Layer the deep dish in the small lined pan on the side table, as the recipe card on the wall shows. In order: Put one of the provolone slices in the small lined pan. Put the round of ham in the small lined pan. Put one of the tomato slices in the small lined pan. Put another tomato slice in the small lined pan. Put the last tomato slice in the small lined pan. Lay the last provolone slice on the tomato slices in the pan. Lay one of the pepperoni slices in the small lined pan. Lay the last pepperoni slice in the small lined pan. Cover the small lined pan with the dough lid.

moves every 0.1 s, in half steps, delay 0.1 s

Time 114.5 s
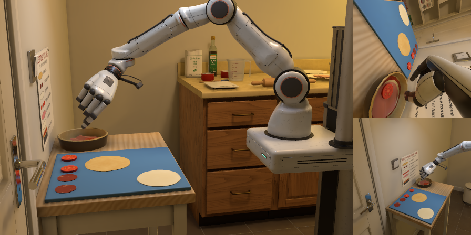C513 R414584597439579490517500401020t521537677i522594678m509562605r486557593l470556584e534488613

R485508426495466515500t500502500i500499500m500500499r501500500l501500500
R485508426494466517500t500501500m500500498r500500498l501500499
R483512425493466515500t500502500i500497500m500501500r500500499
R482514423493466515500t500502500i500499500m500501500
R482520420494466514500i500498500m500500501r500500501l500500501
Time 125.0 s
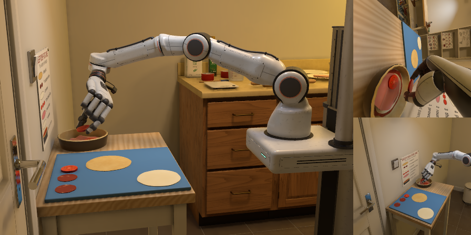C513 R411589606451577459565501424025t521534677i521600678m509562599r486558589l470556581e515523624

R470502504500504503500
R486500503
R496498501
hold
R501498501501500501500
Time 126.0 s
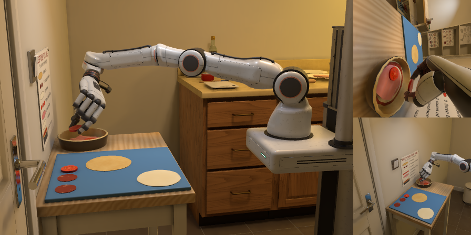C513 R406589606449577460564502423025t521534677i521600678m509562599r486558589l470556581e513532624

R503536500
R503544500
R503536500
R503528500
R503516500
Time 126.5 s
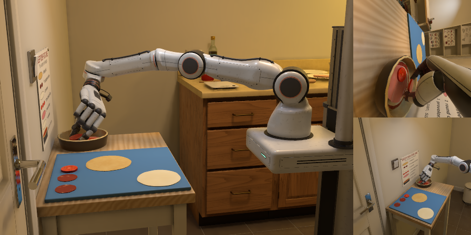C513 R406599607450577460564502423025t521534677i521600678m509562599r486558589l470556581e513535625

R503508500
hold
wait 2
Rm500500501
Rt500499500i500501500m499500503r500500502l500500501
Rt500495500i500504500r500500503l500500503
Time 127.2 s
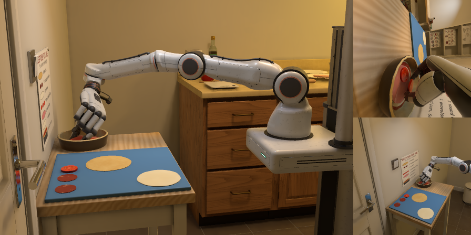C513 R406601607449577460564502423026t521534677i521600678m509562601r486558589l470556581e513535625

Rt500494500i500505500m500500503
Rm500500503r500500503l500500502
Rm500500503l500500502
hold
hold
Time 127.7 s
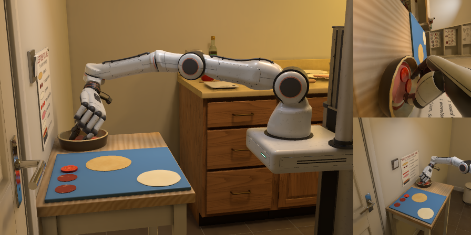C513 R406601607449577460564502423034t521528677i522605678m509561605r486558594l469556585e513535625

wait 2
R503474500t500507500i500494500
R503448497499498501500t500513500i500488500
R505422487499494501500t500513500i500488500
R508418470499492501500t500502499i500498499l501500499
R508444437497490503500t500501499i500498499m500500499r500500499
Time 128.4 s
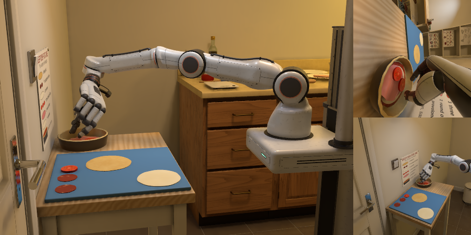C513 R406589605450576459565502424016t521540677i522594678m509561605r486558594l469556585e513532624

R512476408493488504500m500501500r500499500
R514500393493486504500m500500499r500500499
R513502396494484506500m500500499r500500499l500500499
R513504396494482506500m500500498r500500498
R512506397491482505500l500500499
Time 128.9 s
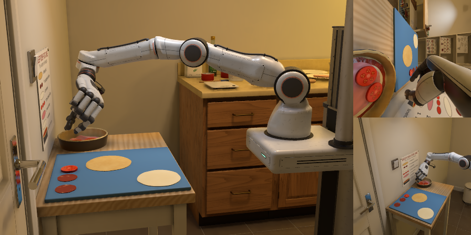C513 R409584580452572449574502433017t521540676i522594677m509562604r486557593l470556584e513521613

R511506398491482505500
R511504398491480505500
R511506396491480505500
R512512397491482505500
R512516403493486504500
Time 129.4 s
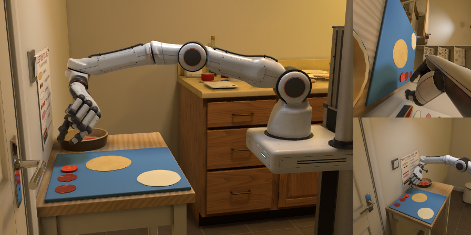C513 R411586551459565436585501447016t521540676i522593677m509562603r486557592l470556583e510528601

R510520410494488506500
R507518435496492504500
R506514461497496503500
R503504486
hold
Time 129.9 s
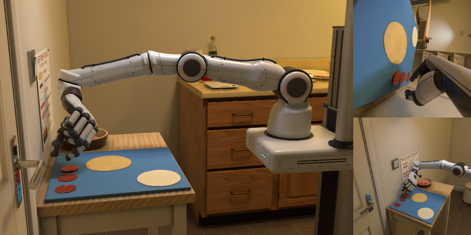C513 R413591533462562431589502454016t521540676i522593677m509562603r486557592l470556583e509532594

hold
R503498503
hold
hold
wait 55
R501518501
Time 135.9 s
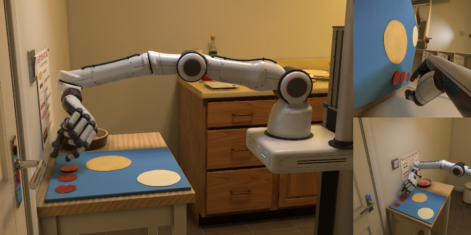C513 R413591533462562431588502453016t521540676i522593677m509562603r486557592l470556583e509532595

R501538501
R500548503
R501538507
R505524517
R509508527
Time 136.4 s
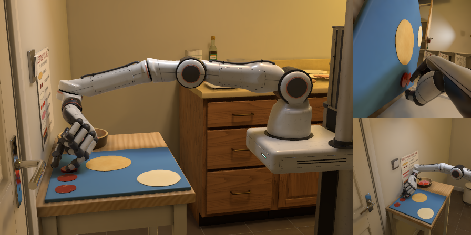C513 R413600534462562431589502454016t521540676i522593677m509562603r486557592l470556583e508537595

R509500541500498500500
R509500553
R511502564500498500500
R514500570500498500500
R518500574501502499500
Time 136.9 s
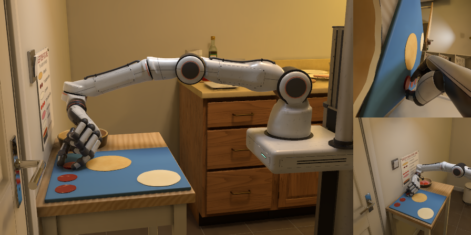C513 R415601547463561430589502455016t521540676i522593677m509562603r486557592l470556583e509534602

R521500571501510499500
R524498560500518500500
R526498550500524500500
R529496544501528499500
R533496540501532499500
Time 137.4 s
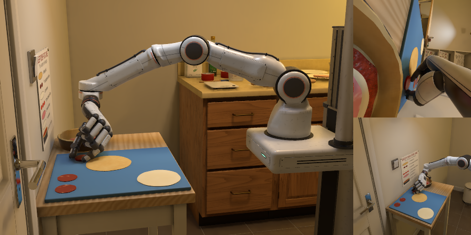C513 R420601563453561436581502441016t521540676i522594677m509562603r486557592l470556583e516513610

R542496538501534499500
R554496539501532499500
R564496538501530499500
R570498533501528499500
R576500524501526499500
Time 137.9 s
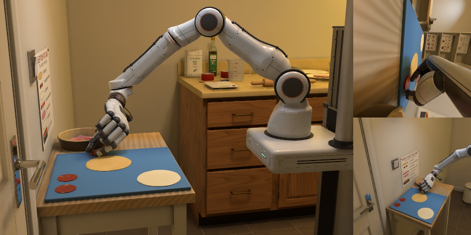C513 R432601575436561454559502420016t521540676i522593677m509562603r486557592l470556583e532490613

R576500519501522499500
R576500513501516499500
R576502510500512497500
R578502506
R576500504
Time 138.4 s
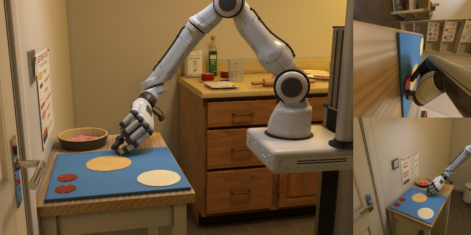C513 R452601580429561466544502410017t521540676i522593677m509562603r486557592l470556583e546478612

R575500506500490500500
R573500510500482500500
R568500513500474497500
R562502515500466497500
R549502519501462499500
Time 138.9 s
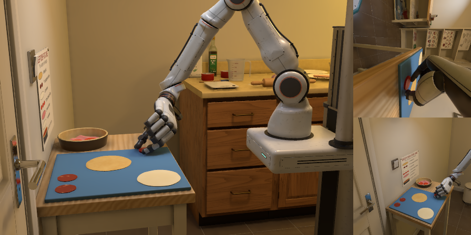C513 R472601582434561456556502417017t521540676i522594677m509562603r486557592l470556583e551475615

R535502519501462499500
R529502519500462497500
R525502523500466497500
R523502527501472499500
R522502529501482499500
